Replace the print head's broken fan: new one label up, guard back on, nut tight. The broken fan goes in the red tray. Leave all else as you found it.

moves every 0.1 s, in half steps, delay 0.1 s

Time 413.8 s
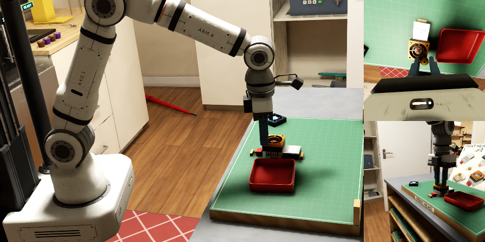C524 R532650537500600500469500405025e448553547

R500502500502618500500
R500502498500618500500
R500502500500618500500
R500502500500618500500
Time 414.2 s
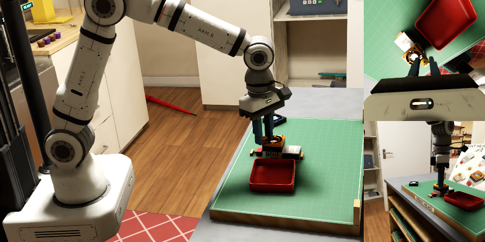C524 R532650537500600500409500460025e448553547

R500502500500618498500
R500502500500618498500
R500502500500618500500
R500502500500618500500
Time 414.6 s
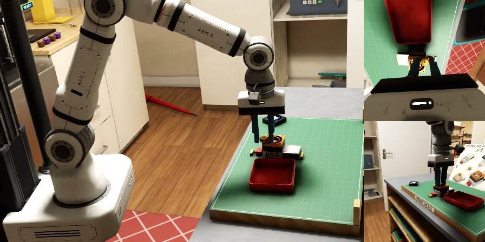C524 R532650537500600500409500541025e448553547

R500502500500618500500
R498502502500618498500
R500502500500610500500
R500502500500570500500
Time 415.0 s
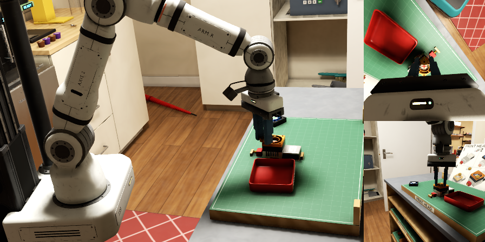C524 R532650537500600500469500595025e448553547

R500502500500528500500
hold
R500502500500500500475
hold
